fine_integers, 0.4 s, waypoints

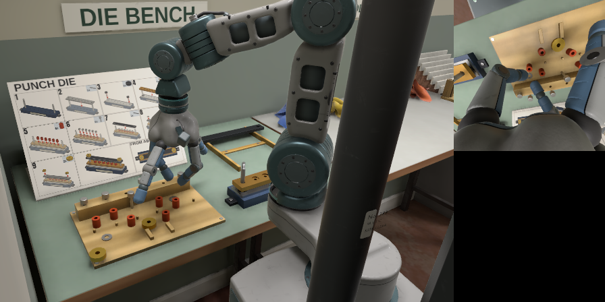R 404 214 89, 0 0 -100, 77 64 0, 13, tips 0 -17 155, 122 0 139, 0 16 154, -122 0 139. Base. Camera -296 411 514, 81 -37 -44, -40 -92 4
40373,21371,8868,13402,28412,24,1310,0,-1655,15543,12229,0,13916,0,1555,15432,-12209,0,13936,0,0,0

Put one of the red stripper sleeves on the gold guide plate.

40479,21375,3128,13401,28410,32,2220,0,-2093,15737,12430,0,13820,0,2082,15697,-12410,0,13839,-6,0,6
